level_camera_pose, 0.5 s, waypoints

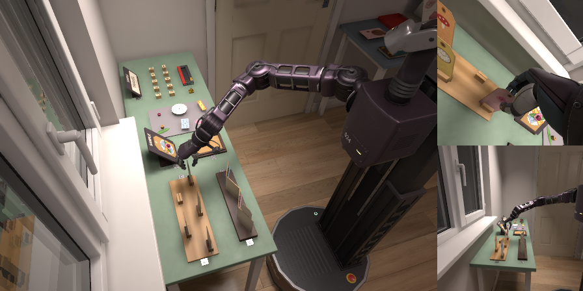R -109 934 702, 1 100 0, -96 0 -29, 22, tips 13 22 104, 18 57 105, 3 57 105, -11 57 102, -23 59 92. Base. Camera 1056, 0 76 65, 100 0 0
R473733426501600500404500471022t500500500i500500500m500500500r500500500l500500500 B500500500

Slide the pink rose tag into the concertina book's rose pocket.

R473735426500600500404500471017t500506500i501497500m499497500
